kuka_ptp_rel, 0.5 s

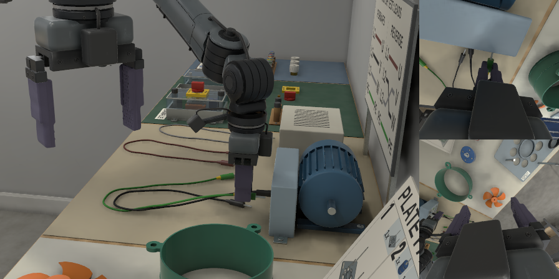R joints -13 -8 13 121 -17 -108 26, 340 -280 301, 0 0 -100, -42 -91 0, 94. L joints 0 1 -27 71 -4 -71 51, 360 91 69, -1 0 -100, 35 -94 -1, 11. Torso joints 786. Base. Camera 754 -745 513, -46 82 -35, 87 49 1

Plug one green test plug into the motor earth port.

R: PTP_REL {A1 0.06, A2 0.01, A3 -0.01, A4 -0.03, A5 0.00, A6 -0.01, A7 0.01}
L: PTP_REL {A1 1.60, A2 -0.57, A3 0.12, A4 -3.71, A5 0.00, A6 2.01, A7 -0.36}
L: GRIP(0.0)
